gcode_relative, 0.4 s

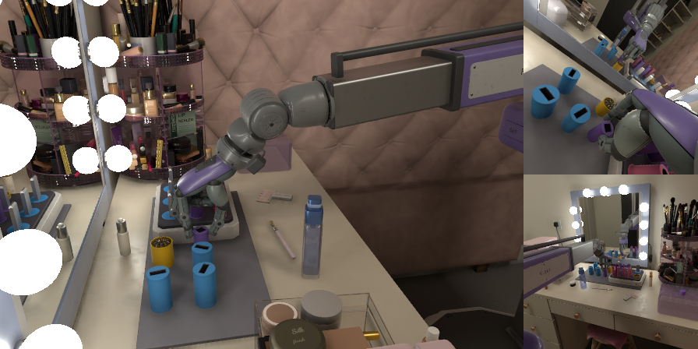R 831 101 70, 0 0 -100, 99 -10 0, 25, tips 15 26 122, 23 66 123, 6 67 123, -8 31 78, -18 32 70. Camera 816 745 447, -13 -91 -40, -99 14 0

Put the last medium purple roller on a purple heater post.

G91 G1 X-0.2 Y0.0 Z-1.7 A0.0 B0.0 C0.0 S7.5
M100 (thumb) 0.4 4.7 -1.2
M100 (index) -0.2 -2.2 -0.7
M100 (middle) 0.0 -4.2 0.0
